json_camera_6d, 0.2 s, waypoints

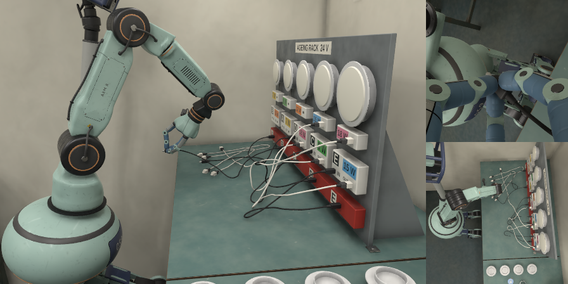R -160 23 1183, -63 71 33, 76 65 6, 6, tips 0 -8 142, 11 4 144, -12 5 144. Base. Camera 1252, -4 -96 -29
{"arm": {"position": [-0.160, 0.023, 1.183], "rotation": [0.165, -0.287, 0.944, 0.760, 0.647, 0.064], "gripper": 0.006, "thumb": [0.000, -0.008, 0.142], "index": [0.011, 0.004, 0.144], "middle": [-0.012, 0.005, 0.144]}, "base": [0.000, 0.000, 0.000]}

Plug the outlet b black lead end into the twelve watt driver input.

{"arm": {"position": [-0.160, 0.023, 1.183], "rotation": [0.165, -0.287, 0.944, 0.762, 0.645, 0.063], "gripper": 0.002, "thumb": [0.000, -0.006, 0.141], "index": [-0.011, 0.000, 0.131], "middle": [0.009, 0.001, 0.132]}, "base": [-0.010, 0.029, -0.002]}
